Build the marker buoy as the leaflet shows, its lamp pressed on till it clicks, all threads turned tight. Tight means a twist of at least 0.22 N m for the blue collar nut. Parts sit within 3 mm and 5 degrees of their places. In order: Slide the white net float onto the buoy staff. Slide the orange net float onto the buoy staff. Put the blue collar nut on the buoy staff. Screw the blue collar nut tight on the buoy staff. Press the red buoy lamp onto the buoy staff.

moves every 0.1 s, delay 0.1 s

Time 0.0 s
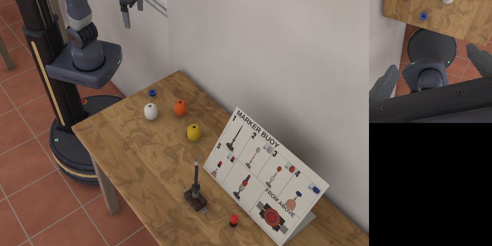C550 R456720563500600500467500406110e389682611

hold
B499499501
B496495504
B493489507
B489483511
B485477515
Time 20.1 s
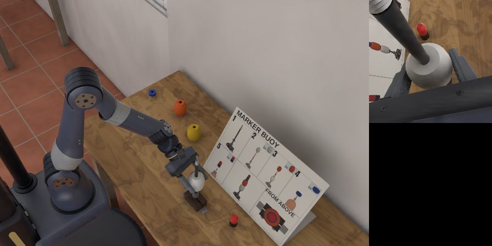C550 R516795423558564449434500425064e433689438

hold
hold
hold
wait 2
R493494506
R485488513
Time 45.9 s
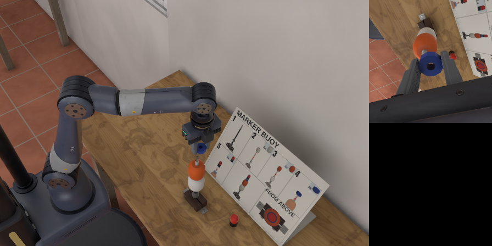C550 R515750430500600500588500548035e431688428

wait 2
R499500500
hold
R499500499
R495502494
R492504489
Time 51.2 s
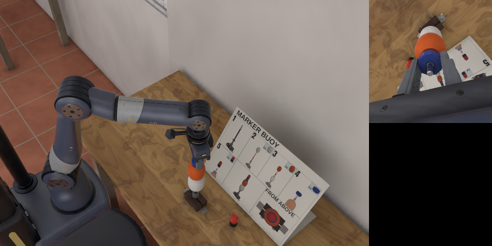C550 R513763426501600500475500597033e430687427

hold
hold
R499500500500497500500
R499500500500478500500
R500499500501459500500
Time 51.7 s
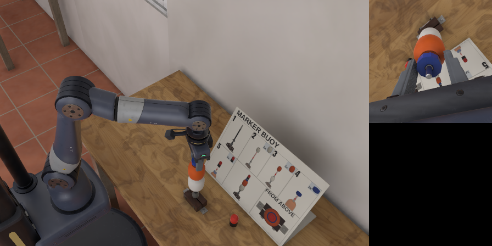C550 R512764426500600500468500595044e430688427

R500499500501451500500
R500499499500449500500
R500499500500447500500
R500499500500448500500
R499500500500448500500
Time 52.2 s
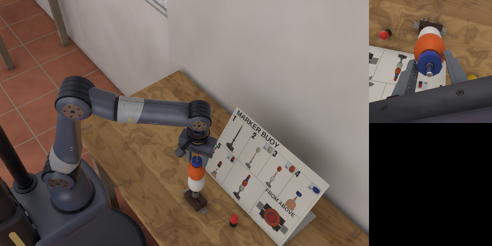C550 R513763426500600500405500530044e430687427

R499500500500448500500
R500499500500448500500
R500499499500448500500
R500499499500447500500
R499499500500447500500
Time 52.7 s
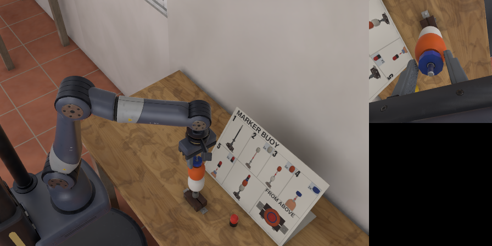C550 R513763426500600500422500437044e430687427

R499499500500448500500
R500500500500449501500
R500500499500448501500
R500500499500448500500
R499499500500448500500
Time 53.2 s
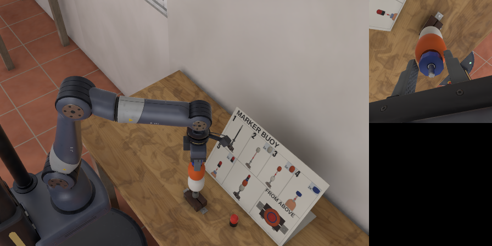C550 R513763426500600500510500401044e430688427

R499499500500448500500
R500499500500447500500
R500499499500448500500
R500499500500448500500
R500499500500448500500
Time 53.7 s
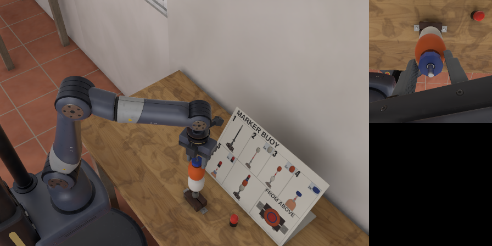C550 R513763426500600500589500454044e430687427

R500500500500448500500
R499500499500449500500
R499499499500448500500
R500499500500448500500
R500499500500448500500
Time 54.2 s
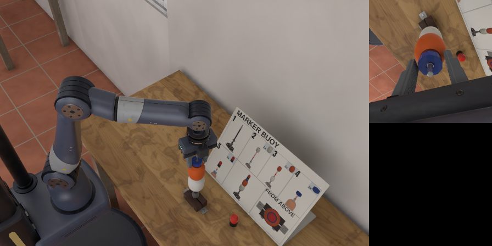C550 R513763426500600500587500549044e430687427

R500499500500452500500
R499499500500470500500
R499500500
R500500500500499500500
hold
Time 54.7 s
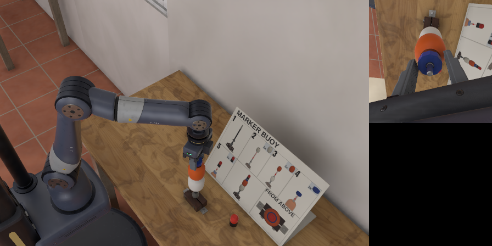C550 R513763426500600500548500588044e430687427

R500500500500500500460
R499500499500500500460
R499499499500500500460
hold
R500499501500504500500
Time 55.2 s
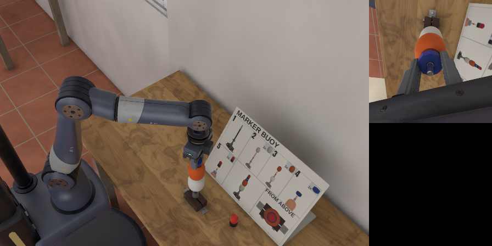C550 R513763426500600500548500588033e430688427

R500499500500522499500
R500499501500542499500
R500499501500550500500
R500499501500552500500
R500499501500553500500
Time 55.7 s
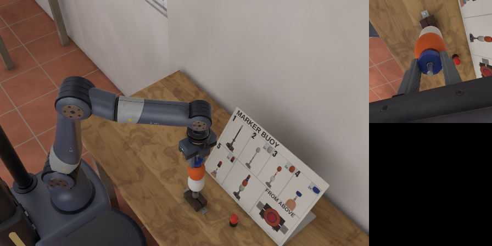C550 R513763426500600500590500544033e430688427

R500499501500553500500
R500499501500553500500
R500499501500553500500
R501499501500553500500
R501499501500551500500
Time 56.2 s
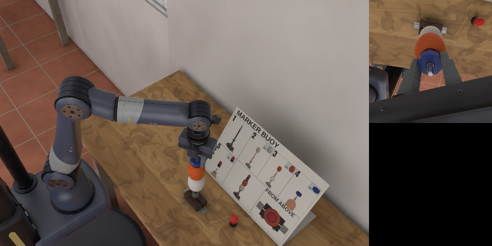C550 R513763426500600500586500448033e430687427

R501499501500552499500
R501499501500552499500
R501499501500553500500
R501499500500553500500
R501499500500552499500
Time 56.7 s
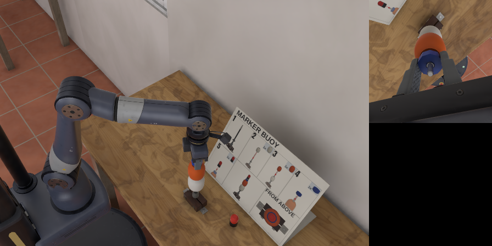C550 R513763426499600500504500400033e430688427

R501499500499553499500
R501499500500553500500
R501499500500552499500
R501499500499553499500
R501499499499552500500
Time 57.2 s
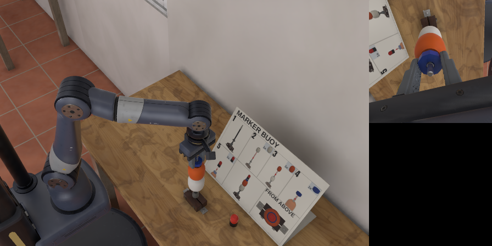C550 R513763426500600501418500442033e430687427

R501499499499552500500
R501499499499552500500
R501499499499553500500
R500499499499552500500
R500499499500552500500
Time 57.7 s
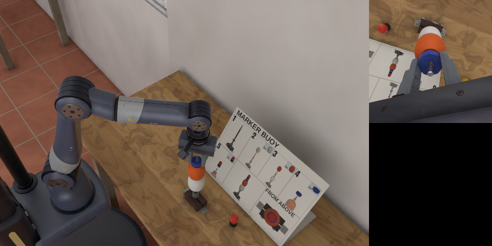C550 R513763426500600501407500537033e430688427

R500499499500553500500
R500499499499553500500
R500499500500548500500
R500499500500531500500
hold
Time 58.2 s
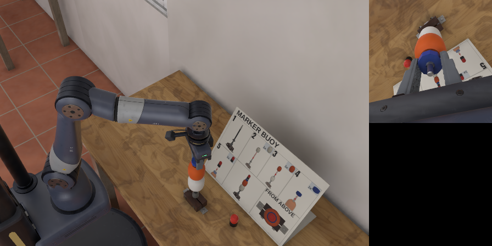C550 R513763426500600501469499595033e430688427

hold
hold
R500499500500500500511
hold
R499500500
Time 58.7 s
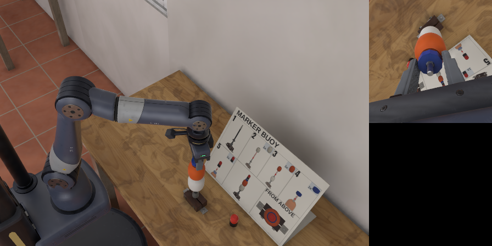C550 R513763426500600500477500597042e430688427

hold
R499500500500488500500
R499499500500467500500
R500499499500453500500
R500500499500450500500
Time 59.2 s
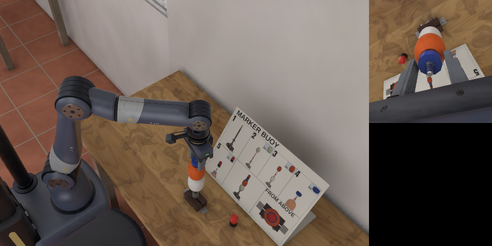C550 R513763426500600500447500585044e430687427

R499500500500449500500
R499500500500448500500
R500499500500447500500
R500500500500448500500
R499500500500448500500
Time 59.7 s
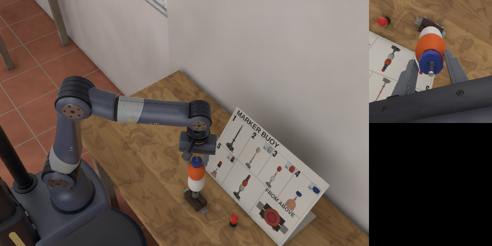C550 R513763426500600500400500504044e430687427

R499500500500448500500
R500499500500449500500
R500499500500449501500
R499500500500448501500
R499500500500447500500
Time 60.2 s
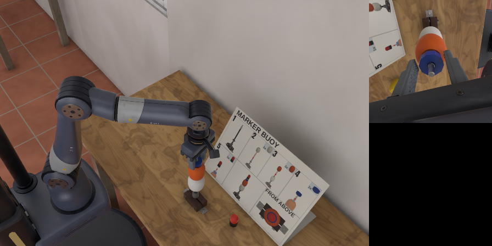C550 R513763426500600500442500419044e430688427

R500499499500448500500
R500499499500449500500
R500500500500448500500
R499500500500448500500
R499500500500448500500
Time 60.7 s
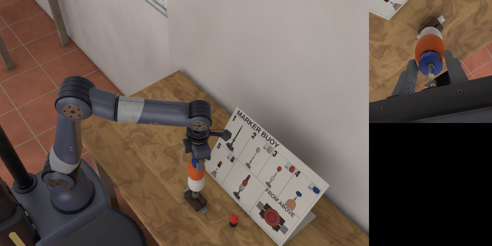C550 R513763426500600500536500407044e430688427

R499499500500449500500
R500499500500449500500
R500500500500448500500
R500500500500447500500
R499500500500448500500
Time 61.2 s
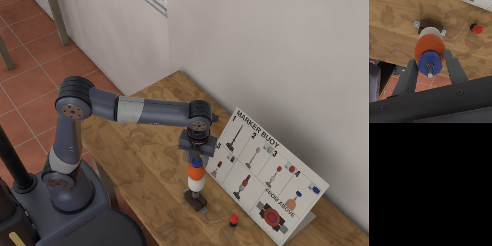C550 R513763426500600500598500478044e430688427

R499499499500449500500
R500499499500448500500
R500500500500448500500
R499500500500448500500
R499499500500459500500
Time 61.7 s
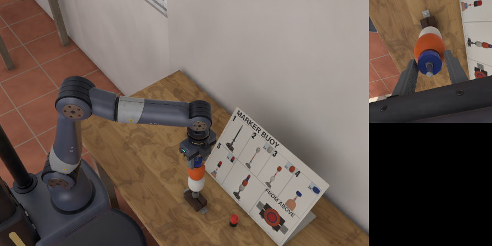C550 R513763426500600500572500569044e430688427

R500499500500481500500
R500500500
R499500500500500500500
hold
R500500500500500500460
R500500500500500500460
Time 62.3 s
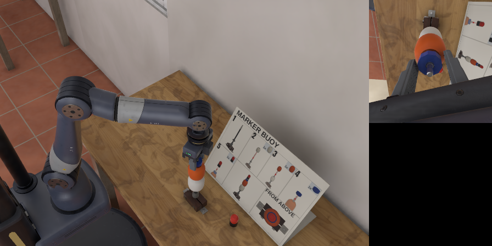C550 R513763426500600500551500586044e430688427

R500499500500500500460
hold
R500499500
hold
R500499500500512499500
R500499500500533499500
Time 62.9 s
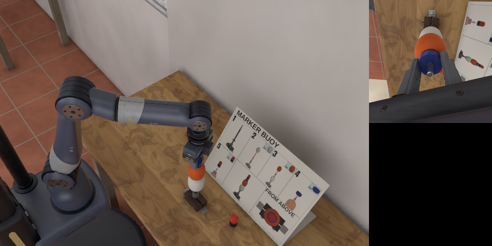C550 R513763426500600500551500586033e430688427

R500499501500547500500
R500499501500551500500
R500499501500552499500
R500499501500552500500
R500499501500551500500
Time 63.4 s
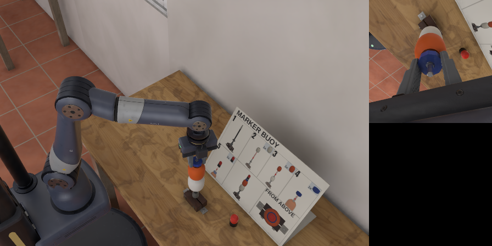C550 R513763426500600500598500521033e430687427

R500499501500551499500
R500499501500552500500
R501499501500551500500
R501499501500552499500
R501499501500552499500
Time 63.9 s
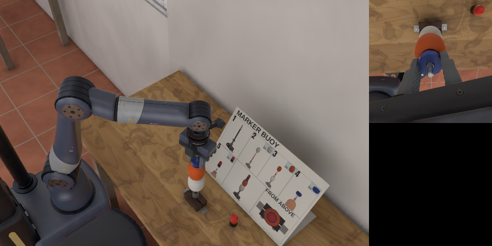C550 R513763426500600500572500430033e430688427

R501499501500553499500
R501499500500551499500
R501499500500552499500
R501499500500552499500
R501499500499552500500
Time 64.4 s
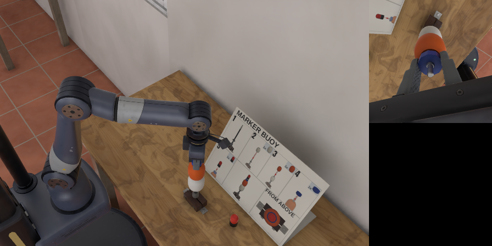C550 R513763426500600501482501402033e430688427

R501499500499552500500
R501499500499551499500
R501499500499551499500
R501499500499552500500
R501499499499552500500
